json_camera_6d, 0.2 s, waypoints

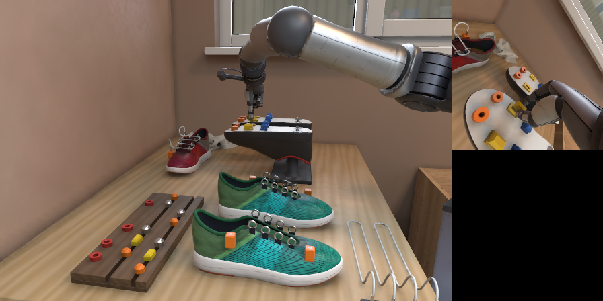R 77 -107 1125, 0 96 27, 22 -26 94, 2, tips 13 29 104, 14 50 105, 6 38 53, -9 36 46. Base. Camera 382, 0 -96 -27
{"arm": {"position": [0.077, -0.107, 1.125], "rotation": [-0.976, -0.056, 0.210, 0.218, -0.259, 0.941], "gripper": 0.002, "thumb": [0.013, 0.029, 0.104], "index": [0.014, 0.050, 0.105], "middle": [0.006, 0.038, 0.053], "ring": [-0.009, 0.036, 0.046]}, "base": [0.000, 0.000, 0.000]}

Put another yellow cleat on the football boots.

{"arm": {"position": [0.077, -0.095, 1.128], "rotation": [-0.975, -0.057, 0.213, 0.221, -0.258, 0.940], "gripper": 0.000, "thumb": [0.014, 0.039, 0.101], "index": [0.015, 0.039, 0.101], "middle": [0.006, 0.038, 0.053], "ring": [-0.009, 0.036, 0.046]}, "base": [0.000, 0.000, 0.000]}
